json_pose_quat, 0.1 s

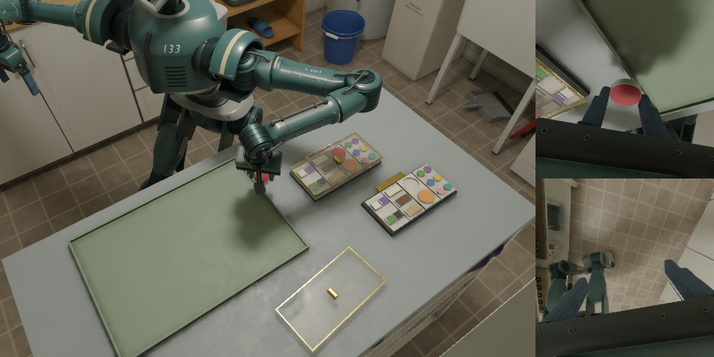R 310 -367 170, 0 0 -100, 0 -100 0, 110. L 211 366 74, -28 -9 -96, 30 -95 0, 43. Base. Camera 812 702 958, -54 -28 -79, -47 88 0
{"right": {"position": [0.310, -0.367, 0.170], "rotation": [0.000, 1.000, 0.000, 0.000], "gripper": 0.110}, "left": {"position": [0.211, 0.366, 0.074], "rotation": [0.023, 0.978, 0.149, -0.146], "gripper": 0.043}, "base": [0.000, 0.000, 0.000]}

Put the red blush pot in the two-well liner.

{"left": {"position": [0.180, 0.420, 0.088], "rotation": [0.021, 0.978, 0.150, -0.147], "gripper": 0.034}}
